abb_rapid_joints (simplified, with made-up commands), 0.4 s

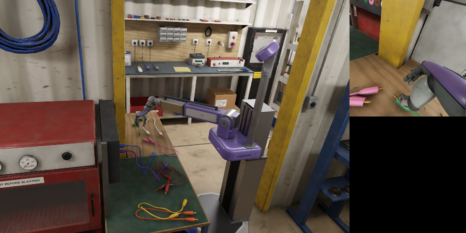R joints 47 86 194 47 -78 -57, 623 -391 100, 4 35 -93, 98 16 10, 32, tips 15 24 122, 24 71 123, 6 71 123, -9 31 78, -18 33 70. Torso joints 703. Base. Camera 955 1485 1157, -28 -85 -45, -96 28 8
MoveAbsJ [47.1,85.6,194.4,46.8,-78.4,-57.3], v10, fine, tool0;
g_MoveTo 32.0;
Set_thumb [15.5,23.9,122.4];
Set_index [24.0,70.8,123.3];
Set_middle [6.1,71.0,123.1];
Set_ring [-8.8,31.2,78.3];
Set_little [-18.4,32.7,70.0];
Set_torso [703.0];
Set_base [0.0,0.0,0.0];

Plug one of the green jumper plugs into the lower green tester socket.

MoveAbsJ [50.8,81.6,223.1,51.7,-74.9,-51.8], v300, fine, tool0;
Set_thumb [15.5,23.2,121.7];
Set_middle [6.2,71.3,123.0];
Set_ring [-8.7,31.2,77.2];
Set_little [-18.2,32.9,70.5];
Set_base [0.0,0.1,0.0];
